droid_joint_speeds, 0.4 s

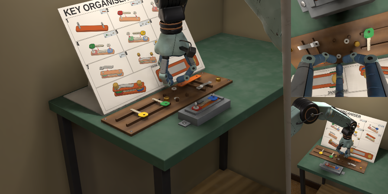R joints 27 51 68 3 54 -75, 552 -291 37, 0 -1 -100, 70 72 0, 17, tips 0 -16 132, 14 9 132, -15 8 132. Torso joints 292. Base. Camera -171 484 495, 67 -61 -43, -70 -71 -6

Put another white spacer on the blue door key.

[0.01, 0.04, -0.02, 0.00, -0.02, -0.01, 0.88, 0.000, 0.000, 0.000, 0.000, 0.000, 0.000, 0.000, 0.000, 0.000, 0.000, 0.000, 0.000, 0.000]
